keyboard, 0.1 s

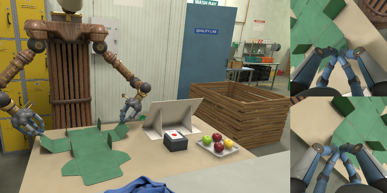R -612 593 1083, 52 81 26, 46 0 -89, 13, tips 0 -16 179, 16 0 178, 0 17 179, -10 1 175. L -123 594 1331, -52 81 -27, -46 0 89, 13, tips 0 16 179, 16 0 179, 0 -16 179, -9 0 175. Base. Camera 682, 2 29 96, 100 -5 0

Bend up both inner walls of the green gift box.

R> a1 f1 s1 x1 ring -1 0 1 L> d1 f1 w1 ring -1 0 0
